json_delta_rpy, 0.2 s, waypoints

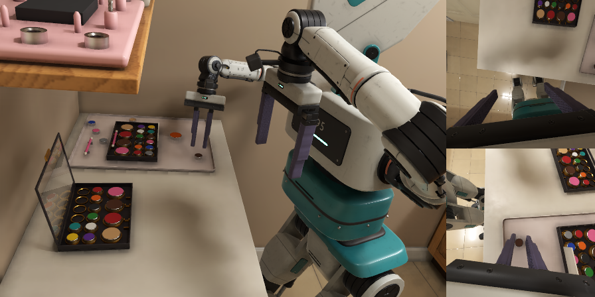R 273 -397 63, 20 34 -92, 87 -49 0, 28. L 291 64 293, 0 0 -100, 0 -100 0, 128. Base. Camera 713 643 683, -40 -78 -49, -91 40 11

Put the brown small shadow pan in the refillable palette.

{"right": {"position": {"x": -2.4, "y": -1.5, "z": -10.4}, "rotation": {"roll": -0.2, "pitch": 0.5, "yaw": 0.3}}, "left": {"position": {"x": -0.1, "y": -0.3, "z": -0.2}}, "base": {"forward": 0.0, "left": -0.1, "turn_left": 0.0}}
